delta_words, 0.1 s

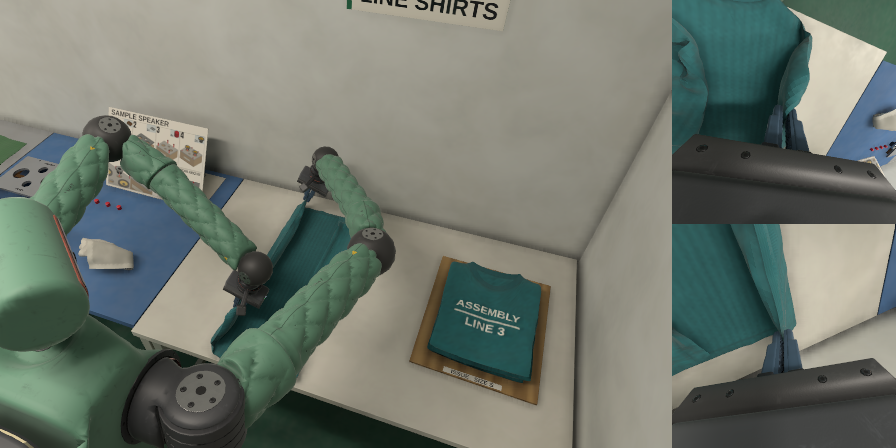R -103 1190 1296, -32 93 16, -88 -36 32, 3. L -278 1172 824, -35 93 12, -88 -37 32, 6. Base. Camera 2059, 0 72 70, 100 0 0

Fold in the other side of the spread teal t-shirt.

R right 22 down 10 near 8 tipaway 2 tipleft 4 open 3 L right 25 down 12 near 10 tipaway 2 tipleft 4 open 1 B500500500
